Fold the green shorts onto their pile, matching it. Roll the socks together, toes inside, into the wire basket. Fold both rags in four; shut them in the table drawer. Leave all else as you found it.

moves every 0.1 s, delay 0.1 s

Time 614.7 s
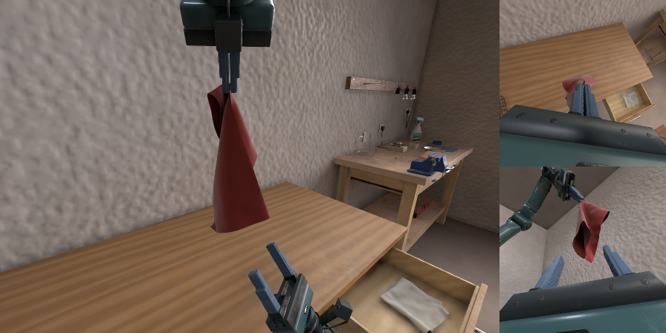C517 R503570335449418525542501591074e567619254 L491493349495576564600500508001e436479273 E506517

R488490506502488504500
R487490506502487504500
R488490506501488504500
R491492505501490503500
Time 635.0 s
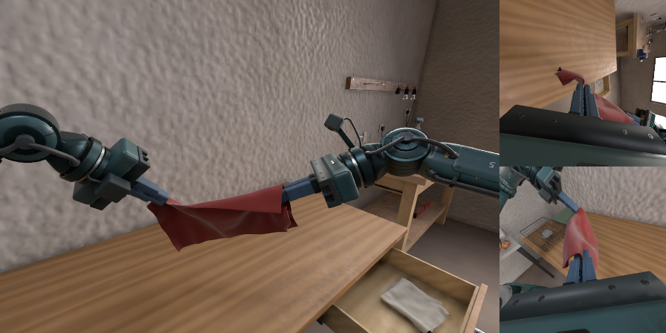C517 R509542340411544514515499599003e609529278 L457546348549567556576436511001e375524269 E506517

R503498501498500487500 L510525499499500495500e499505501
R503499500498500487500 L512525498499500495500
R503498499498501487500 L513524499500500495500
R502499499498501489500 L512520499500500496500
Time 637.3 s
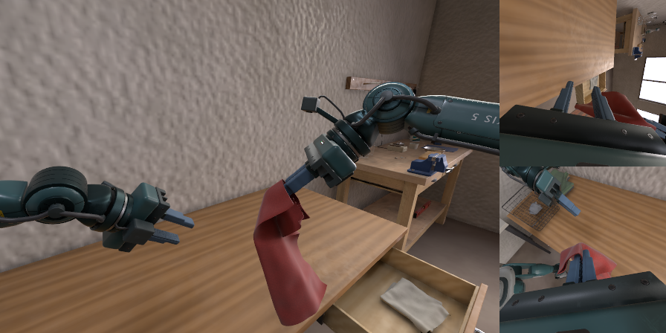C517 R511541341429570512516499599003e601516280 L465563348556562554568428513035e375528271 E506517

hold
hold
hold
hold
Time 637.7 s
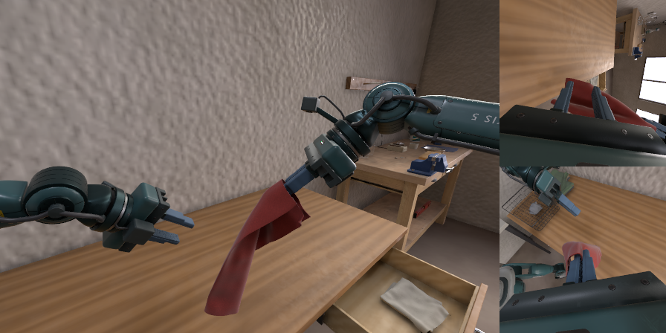C517 R511541341429570512516499599003e601516280 L466563348556562554568428513035e375528271 E506517

hold
R501500500499500497500 L499498499
R501500500499500494500 L498496497
R501500500499500491500 L496493495
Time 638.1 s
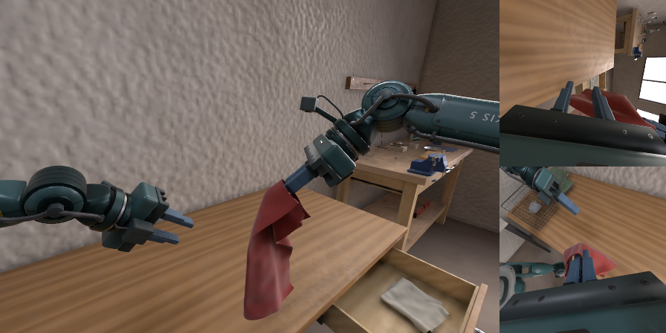C517 R511541341431571511515500599003e601515280 L465562347556562554568428513035e375528271 E506517

R502501500498500489500 L495491494501500500503
R503501499498500488500 L494491494
R504501499498500487500e483484500 L494491494
R504501500498500487500e482484500 L493492493
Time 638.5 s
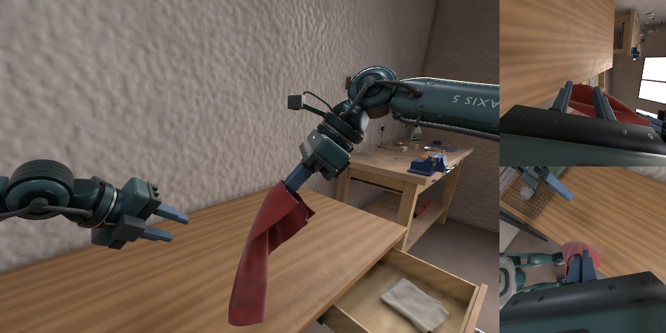C517 R512541340443582509515500599003e595511281 L463559345556562555568428512038e373529268 E506517

R503501500498500487500 L493492493
R503502500498501488500 L493494493
R504501500498501488500 L493495493
R505501500498501489500 L491497492500502503500
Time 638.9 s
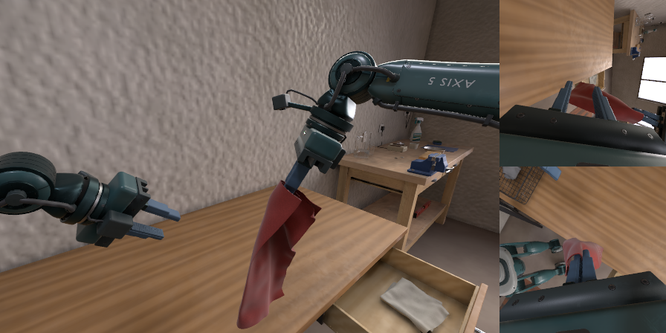C517 R514542340459591507516500599003e588505281 L460556342556562555568427512038e371531265 E506517

R504501500498502490500 L490498492500503506500
R504502500498503492500 L490499491500504509500
R504502499498504493500 L490500491501505511500
R506502499498504494500 L489500491501506511500
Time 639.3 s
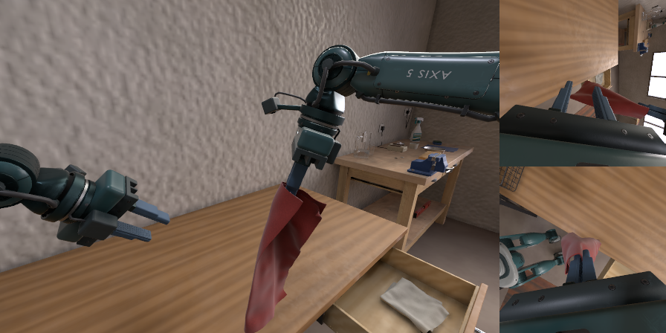C517 R516542340472596505519501598003e582502282 L456555338553567553575434509038e370532262 E506517

R506503499498504494500 L488500491501506511500
R506504499498504493500 L487500490501506511500
R507504499498504493500 L487500489500506511500
R508504498499504493500 L487500489500506511500
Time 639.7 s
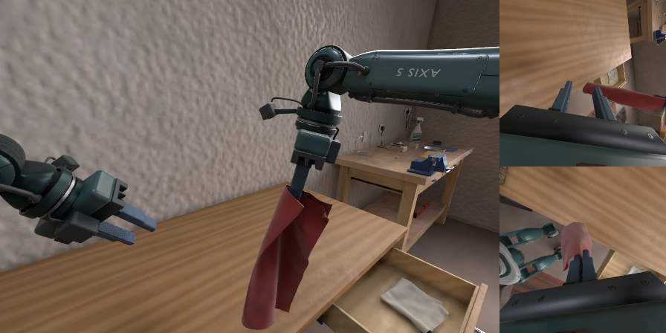C517 R518544340481598503525501597003e579500282 L451555334546574549585447501038e369533261 E506517

R509505498499504494500 L487500490501506512500e499498496
R509505498498504494500 L486501489501506512500e499498495
R509505498498504494500 L485501488501505511500
R509505498498504493500 L485501488501505511500
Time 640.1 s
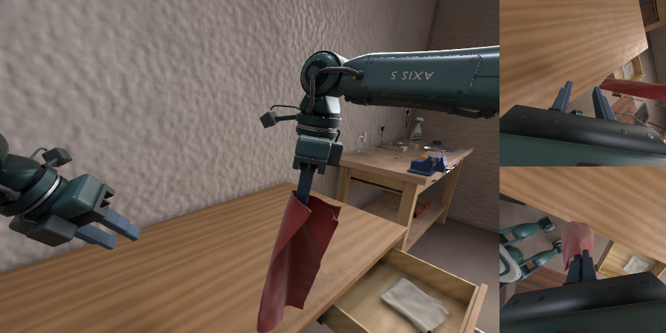C517 R522546339490600502530501595003e578499282 L445555330537580547592462493038e369533259 E506517

R509506498498504493500 L485500489501506511500
R508505499499503495500 L487500491500505509500
R506504499499503496500 L490501493500503507500
hold
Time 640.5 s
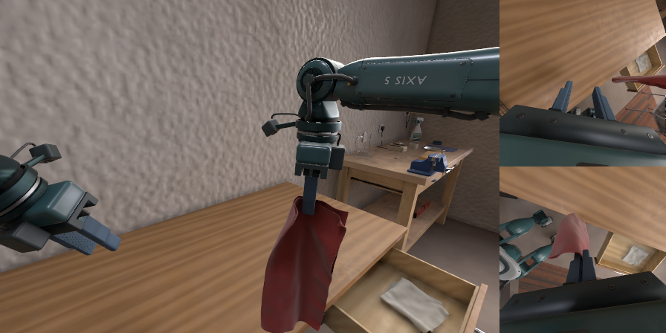C517 R525548338499600500535500594003e577498282 L439555325529584545596475486038e368535256 E506517

L499500499
R500500500 L500500500
hold
hold
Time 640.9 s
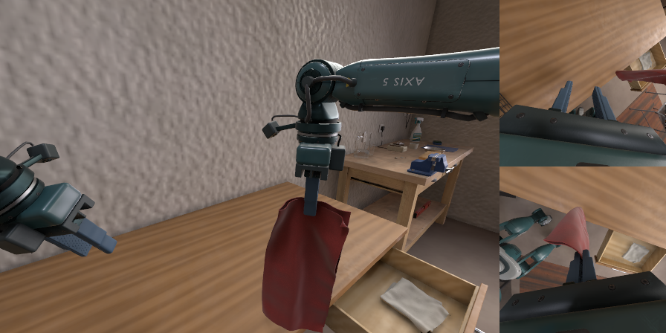C517 R526548338500600500536500593003e576498282 L438555325527585545596478485038e368535256 E506517

hold
hold
hold
hold
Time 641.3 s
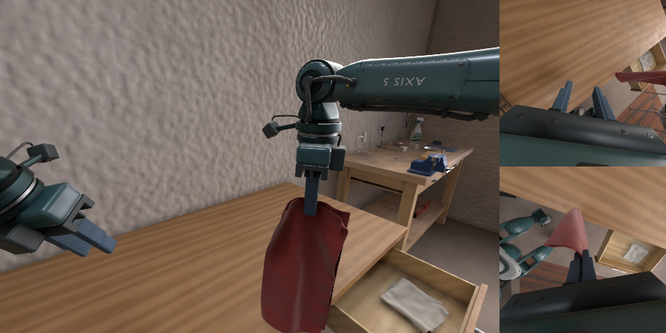C517 R526548338500600500536500593003e576498282 L438555325527585545596477485038e368535256 E506517

hold
hold
hold
hold
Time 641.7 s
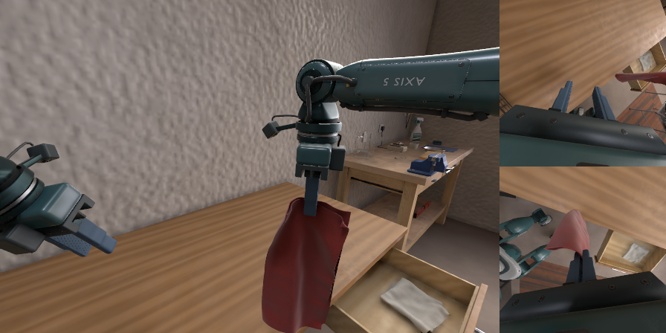C517 R526548338500600500536500593003e576498282 L438555325527585545596477485038e368535256 E506517

hold
hold
hold
hold
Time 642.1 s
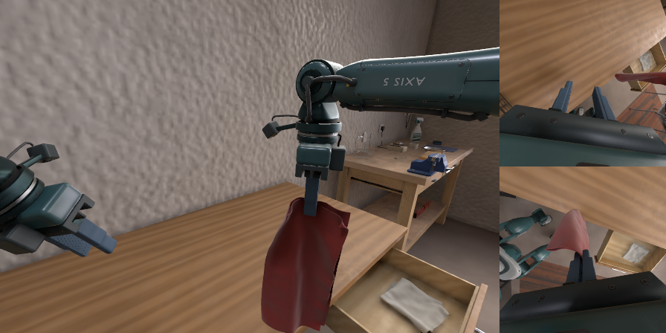C517 R526548338500600500536500593003e576498282 L438555325527585545596477485038e368535256 E506517

hold
hold
hold
hold
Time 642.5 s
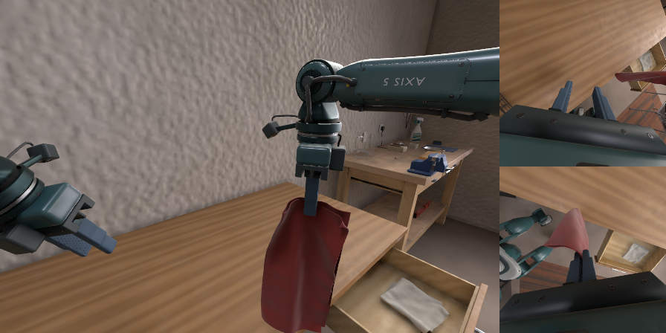C517 R526548338500600500536500593003e576498282 L438555325527585545596477485038e368535256 E506517

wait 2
E492509
E471532
E444563
E423587
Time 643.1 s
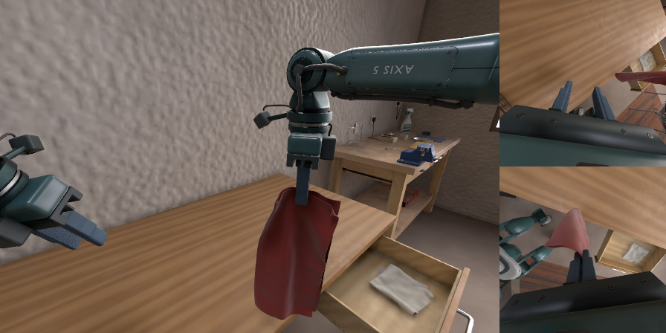C521 R519547340500600500530500595003e573497286 L433554321524585547597477491038e366533249 E502521

E419591
E437571
hold
hold
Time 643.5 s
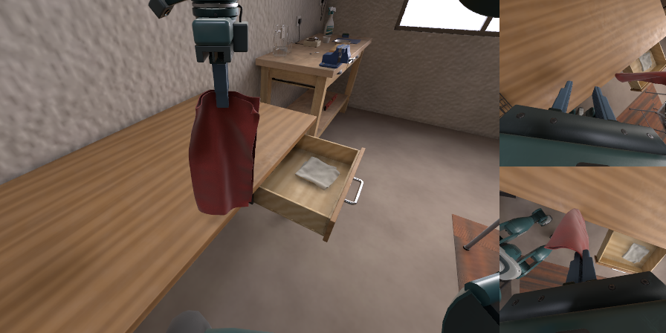C541 R484539344500600500500500600003e551489309 L407546300509585552595477521038e366526210 E485541

hold
hold
hold
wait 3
B500497503
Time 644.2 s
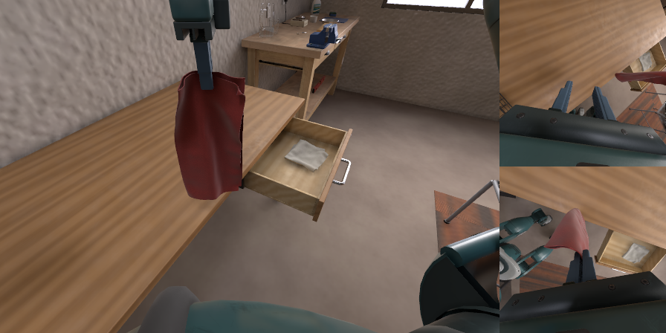C543 R480538343500600500496500600003e548488311 L405545297507585552594477524038e366525206 E483543

B499494507
B498490511
B498487514
B498484517
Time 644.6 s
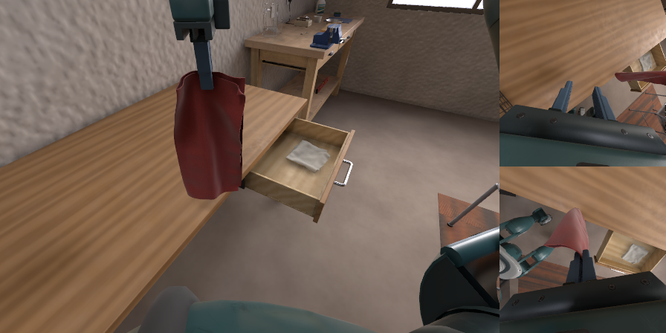C543 R480538343500600500496500600003e548488311 L405545297507585552594477524038e366525207 E483543

B497481520
B497478524
B496475527
B496473530
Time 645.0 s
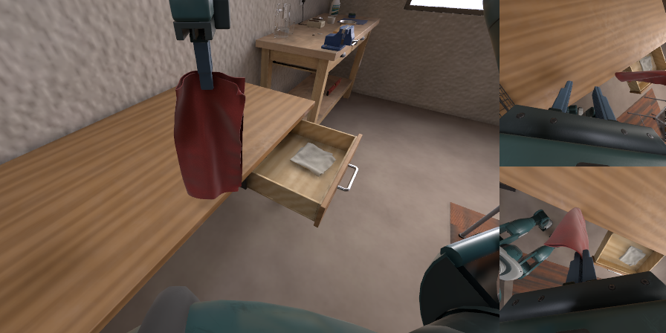C543 R480538344500600500496500600003e548488311 L405545297507585552594477524038e365525208 E483543

B496470532
B496468535
B496466537
B495465539
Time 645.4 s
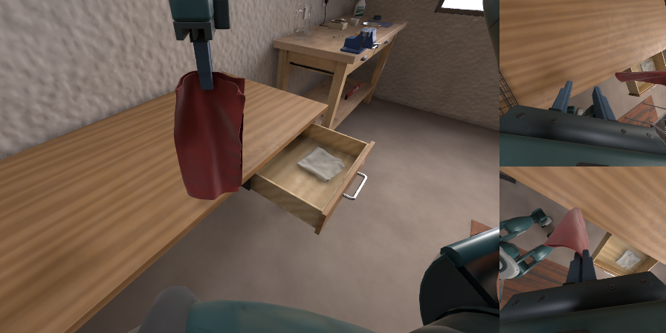C543 R480538343500600500497500600003e548488310 L405545297507585552594477524038e364525208 E483543

B495463541
B495461542
B495460543
B495459544
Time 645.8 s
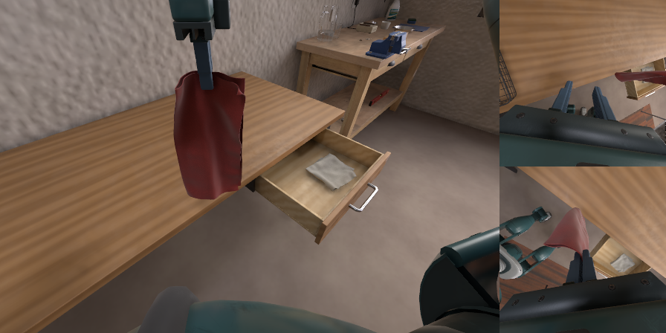C543 R480538343500600500497500600003e548488310 L405545297507585552594477524038e364525208 E483543

B495459544
B495459544
B495459544
L500500500 B495459545
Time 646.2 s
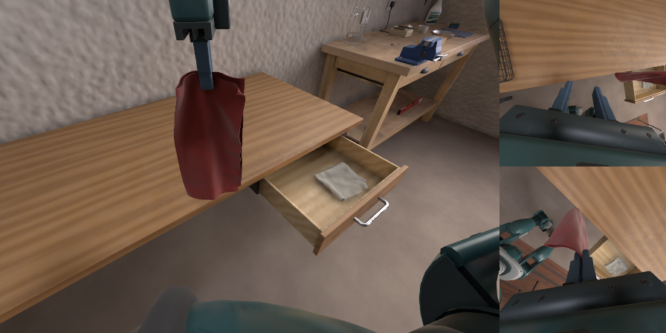C543 R480538343500600500497500600003e548488310 L405545297507585552594477524038e364525208 E483543

B495460544
B495461542
B495462541
B495464540
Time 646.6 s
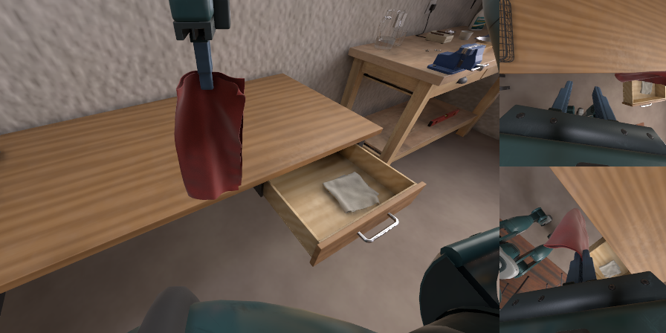C543 R480538343500600500497500600003e548488310 L405545297507585552594477524038e364525208 E483543

B495466538
B495467536
B496469533
B496471531
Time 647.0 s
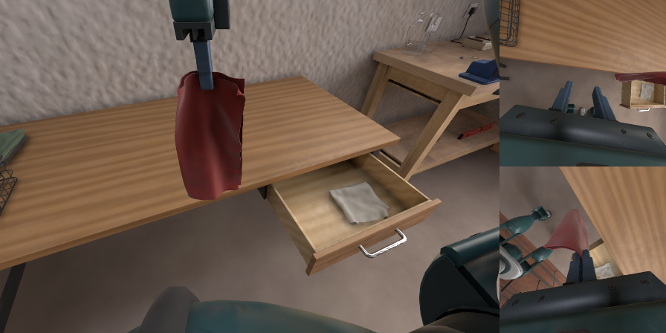C543 R480538343500600500497500600003e548488311 L405545297507585552594477524038e365525208 E483543

B497474528
B497477525
B497480522
B497483519
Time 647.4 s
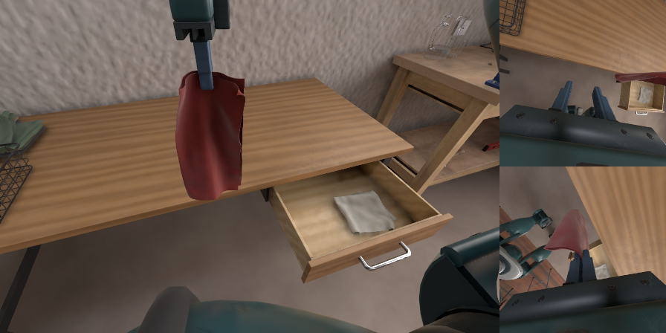C543 R480538343500600500497500600003e548488311 L405545297507585552594477524038e365525207 E483543

B498486516
B498489512
B499492508
B499495505
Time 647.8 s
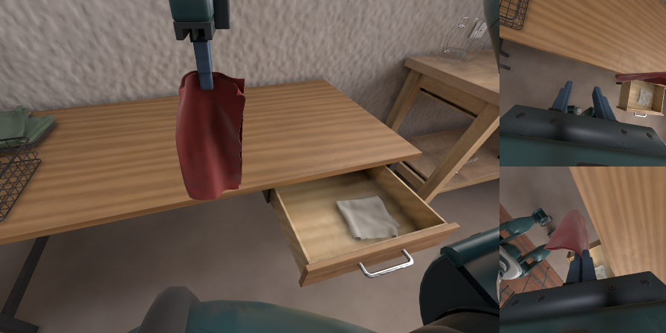C543 R480538343500600500497500600003e548488311 L405545297507585552594477524038e366525207 E483543

hold
hold
hold
hold
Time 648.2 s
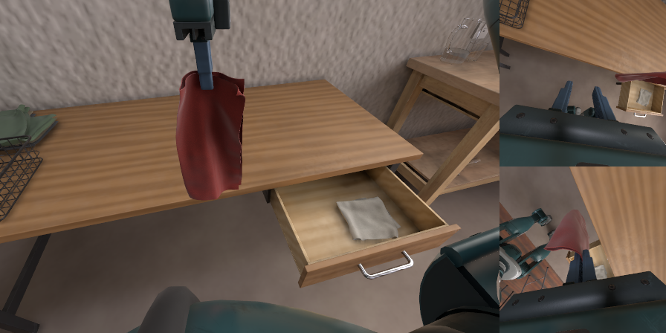C543 R480538343500600500497500600003e548488311 L405545297507585552594477524038e367525206 E483543

hold
hold
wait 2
E491500
E472500
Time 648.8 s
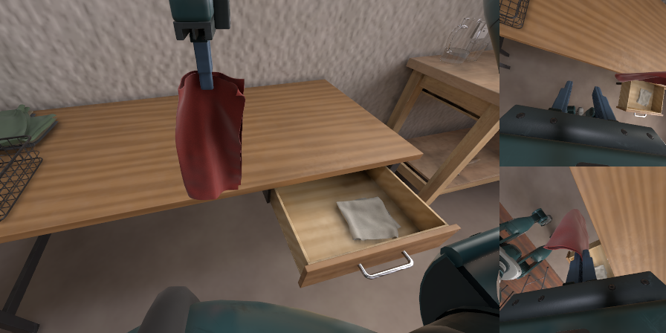C543 R480538343500600500497500600003e548488311 L405545297507585552594477524038e366525206 E483543

E454500
E452500
hold
hold
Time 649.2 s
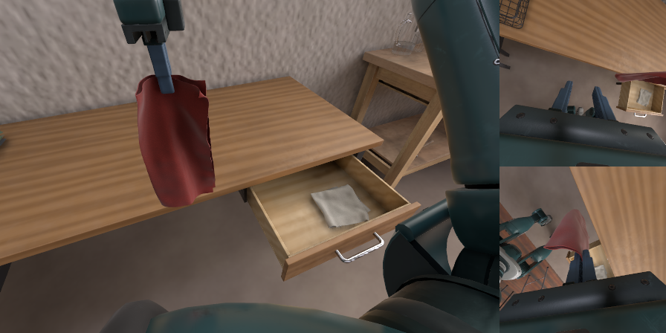C543 R461538339500600500480500598003e534488318 L395545281498585553589477539038e372525185 E473543

hold
hold
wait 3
R505501500500502500500
R511501500500505500500
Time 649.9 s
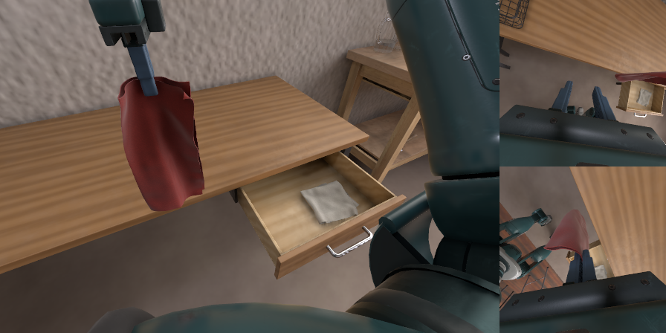C543 R458538338500600500477500597003e531488320 L393545277497585553588477542038e374525180 E471543

R519502500500509500500
R524503501500511500500
R525504501500512500500
R525504501500512500500
